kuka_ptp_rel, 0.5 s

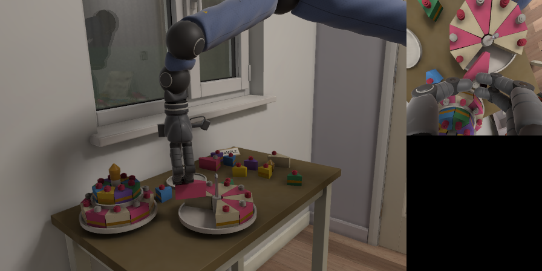R joints 111 12 -119 85 -67 23 46, 850 15 113, 0 1 -100, -44 90 1, 4, tips 0 -15 158, 15 12 160, -15 11 159. Torso joints 592. Base. Camera 595 790 441, 23 -94 -25, -97 -23 -4

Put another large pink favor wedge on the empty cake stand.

PTP_REL {A1 -2.52, A2 0.17, A3 -0.34, A4 0.28, A5 0.43, A6 -1.38, A7 0.59}
GRIP(0.0)
